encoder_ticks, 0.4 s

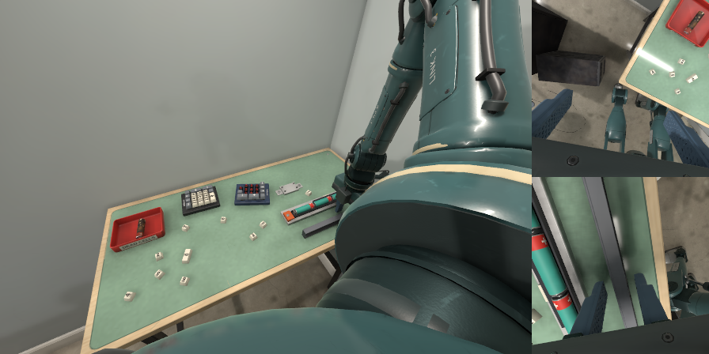R joints -35 143 -41 123 0 7 -129, 235 -476 830, 0 0 -100, -97 25 -1, 34. L joints 118 46 -93 103 -67 102 -121, 419 198 1115, 0 0 -100, 0 -100 0, 110. Torso joints 371. Base. Head -39 41. Camera 94 -54 1307, 58 -48 -66, -64 -77 0
1652,3670,1581,3449,2047,2129,584,34,3392,2573,988,3221,1287,3209,671,110,371,0,0,2048,1599,2516

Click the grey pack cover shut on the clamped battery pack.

1652,3670,1581,3450,2047,2128,584,9,3392,2573,988,3221,1287,3209,671,110,371,0,0,2048,1599,2516
